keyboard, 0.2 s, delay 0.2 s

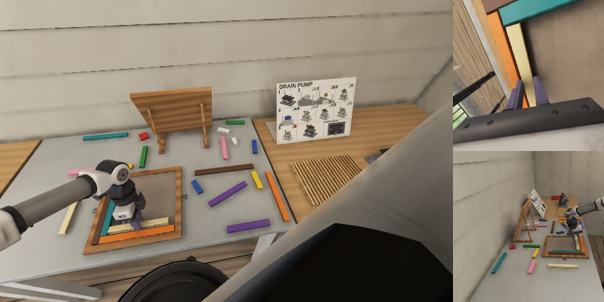R -302 623 246, 4 97 -24, -16 24 96, 21. Base. Camera 658, 0 73 68, 100 0 0

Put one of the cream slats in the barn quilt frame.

> s1 z15
